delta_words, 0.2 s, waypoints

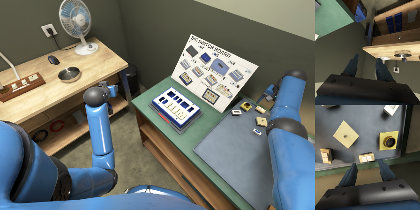R 607 638 475, 7 100 7, -68 0 74, 62. L -242 535 502, -7 62 78, -100 0 -9, 50. Base. Camera 702, 0 80 60, 100 0 0

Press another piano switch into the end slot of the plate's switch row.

R down 1 tipaway 0 L right 0 B500500500
